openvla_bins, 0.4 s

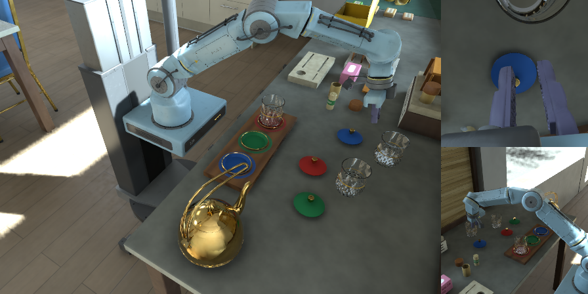R 460 -94 904, 15 87 47, -58 46 -67, 20. Camera 660, 1 -73 -68

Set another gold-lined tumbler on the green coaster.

134 131 126 127 127 126 72
